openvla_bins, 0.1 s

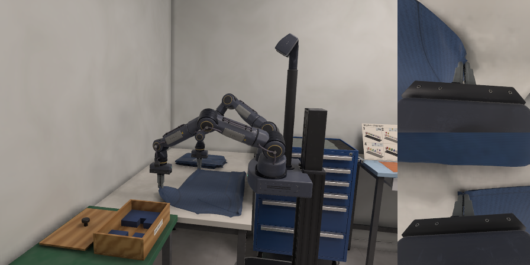R 4 244 2070, -2 99 17, 98 6 -18, 2. L -205 286 1591, -3 99 17, -98 -6 18, 3. Base. Camera 614, 2 -99 -17

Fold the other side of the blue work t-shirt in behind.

128 127 128 129 128 130 0 133 120 126 128 128 131 3 128 128 128
